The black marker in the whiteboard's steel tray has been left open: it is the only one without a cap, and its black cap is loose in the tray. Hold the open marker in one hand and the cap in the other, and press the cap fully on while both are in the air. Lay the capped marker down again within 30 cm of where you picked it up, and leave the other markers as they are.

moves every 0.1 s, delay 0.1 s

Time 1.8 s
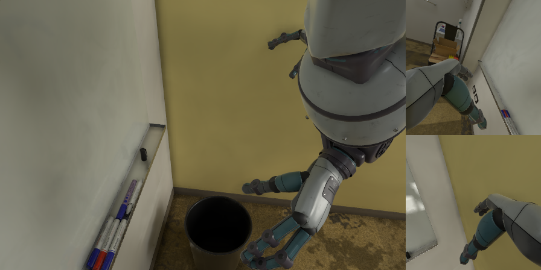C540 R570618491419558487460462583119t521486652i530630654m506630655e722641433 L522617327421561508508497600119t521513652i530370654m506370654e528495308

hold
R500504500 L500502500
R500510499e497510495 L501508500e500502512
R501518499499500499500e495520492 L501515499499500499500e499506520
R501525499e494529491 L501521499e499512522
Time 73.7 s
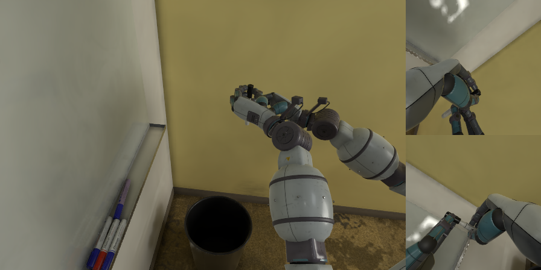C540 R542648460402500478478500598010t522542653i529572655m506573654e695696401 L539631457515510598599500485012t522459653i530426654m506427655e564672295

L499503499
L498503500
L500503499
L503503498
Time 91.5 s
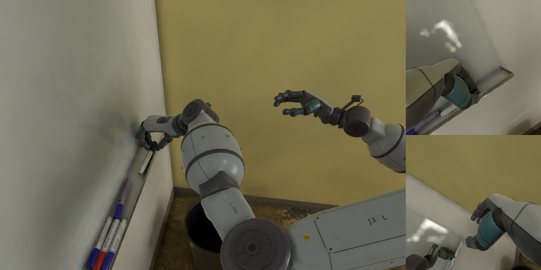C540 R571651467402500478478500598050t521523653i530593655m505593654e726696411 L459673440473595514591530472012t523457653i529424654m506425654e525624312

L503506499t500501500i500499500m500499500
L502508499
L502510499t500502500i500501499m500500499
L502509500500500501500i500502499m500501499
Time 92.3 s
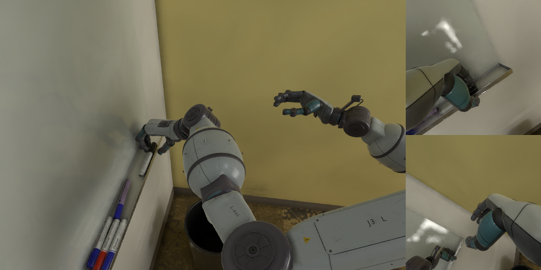C540 R571651467402500478478500598050t521523653i530593655m505593654e726696411 L460676439471595514591531472027t522465653i529417654m506418654e525625311

L500487500t499500500i501499500
L502483500i500501500m500500501
L510477497500498501500i500501501
L521475493500497502500i500502500
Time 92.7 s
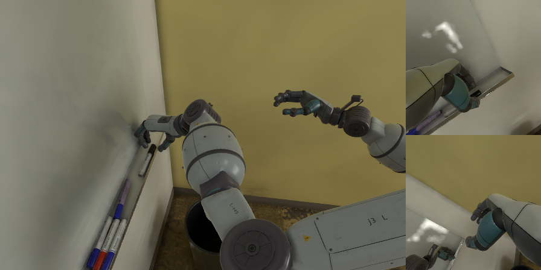C540 R571651467402500478478500598050t521523653i530593655m505593654e726697411 L460671439471595514591532473029t521466653i530416654m506417654e524623311

L532473490499496503500i500501500
L538474488499495504500i500501500e499493491
L541474487499494504500e499495494
L541474487498494504500e498494497
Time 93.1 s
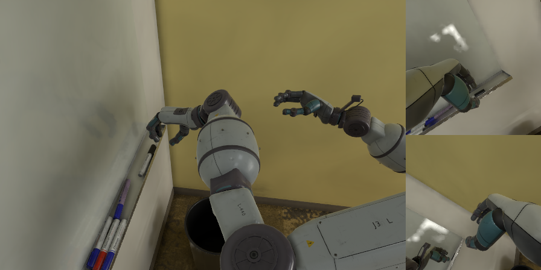C540 R571651467402500478478500598050t521523653i530593655m505593654e726697411 L473660435466593512591536478028t521466653i530417654m506417655e524621307

L542475487498494503500
L540475488498494504500
L533480490499495503500
L524486493498496502500
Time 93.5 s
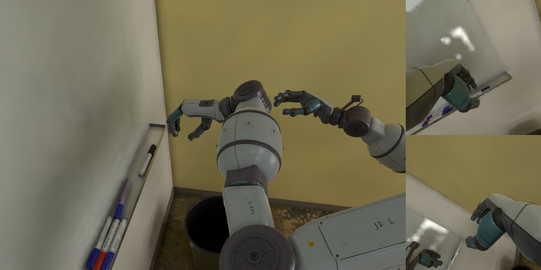C540 R571651467402500478478500598050t521523653i530593655m505593654e726697411 L489650430460591508590541485028t521466653i530418655m506417655e524619306

L513493496
hold
hold
L500500500
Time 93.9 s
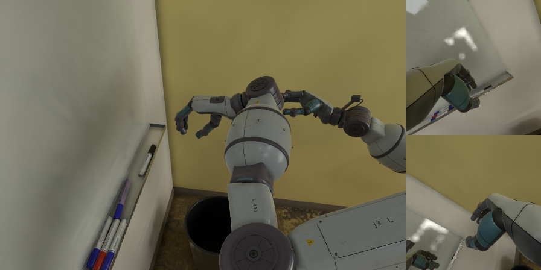C540 R571651467402500478478500598050t521523653i530593655m505593654e726697411 L493647428458591506590542487028t521466653i530418655m506417655e524620307

hold
hold
hold
hold
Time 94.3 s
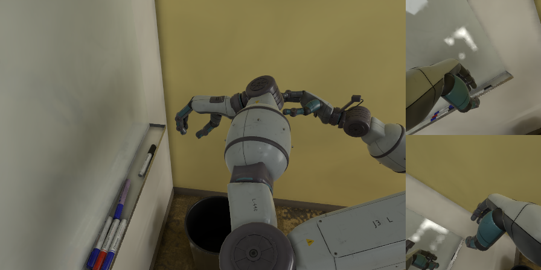C540 R571651467402500478478500598050t521523653i530593655m505593654e726697411 L493647428458591506590542486028t521466653i530418655m506417655e524620307

hold
hold
hold
